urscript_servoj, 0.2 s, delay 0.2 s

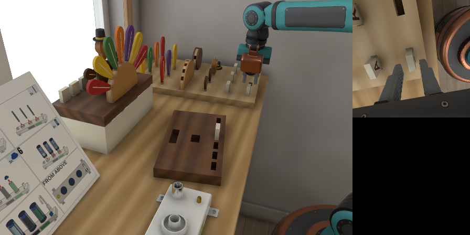R joints 29 -11 112 0 79 -122, 479 -237 85, 0 0 -100, -100 -4 0, 28. Base. Camera 395 855 554, 27 -82 -51, -95 -33 3
servoj([0.5141, -0.1905, 1.9566, -0.0037, 1.3744, -2.1217])
rq_move(190)
set_base([0.000, 0.000, 0.0000])

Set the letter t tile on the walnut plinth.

servoj([0.5147, -0.1837, 2.0046, -0.0037, 1.3205, -2.1133])
set_base([0.000, 0.000, 0.0001])
